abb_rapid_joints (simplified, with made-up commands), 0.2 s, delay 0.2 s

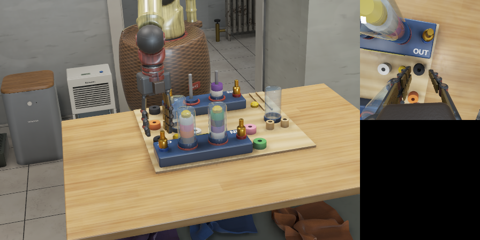R joints 39 35 27 69 -2 48 -24, 553 -457 67, 0 -1 -100, -24 -97 1, 52. Torso joints 291. Base. Camera 1724 -1244 769, -72 54 -44, 62 78 -6
MoveAbsJ [39.2,35.0,27.3,69.3,-1.7,47.6,-23.9], v10, fine, tool0;
g_MoveTo 52.2;
Set_torso [290.6];
Set_base [0.0,0.0,0.0];

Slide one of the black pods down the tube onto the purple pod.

MoveAbsJ [39.0,35.7,27.6,69.1,-1.8,46.8,-23.8], v20, fine, tool0;
Set_base [0.1,0.0,0.0];
